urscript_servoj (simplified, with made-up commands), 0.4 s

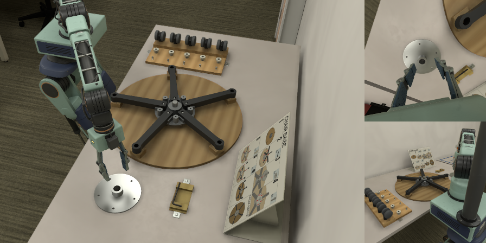R joints 58 68 4 43 0 61 -19, 439 -600 89, 12 -9 -99, 61 79 0, 62. Torso joints 388. Base. Camera 848 -1335 1116, -17 69 -70, 97 25 1
servoj([1.0150, 1.1811, 0.0636, 0.7492, -0.0057, 1.0680, -0.3380])
rq_move(140)
set_torso([0.388])
set_base([0.000, 0.000, 0.0000])

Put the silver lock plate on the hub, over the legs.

servoj([1.0152, 1.3080, 0.0527, 0.6023, -0.0022, 1.0672, -0.3170])
set_base([0.000, 0.000, 0.0001])
